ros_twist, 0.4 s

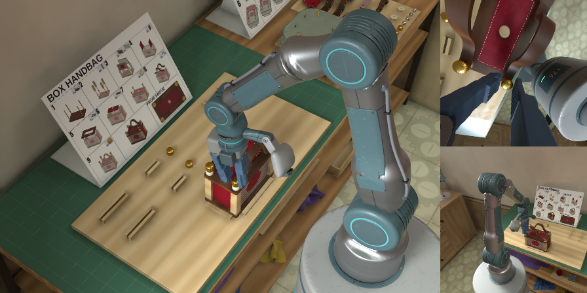R 363 72 169, -15 -5 -99, -93 -32 16, 25. Camera -260 774 1404, 45 -46 -76, -71 -70 0

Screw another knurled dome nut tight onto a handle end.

twist: {linear: {x: 0.011, y: -0.008, z: -0.014}, angular: {x: -0.01, y: 0.00, z: 1.20}}
gripper: {position: 0.000}
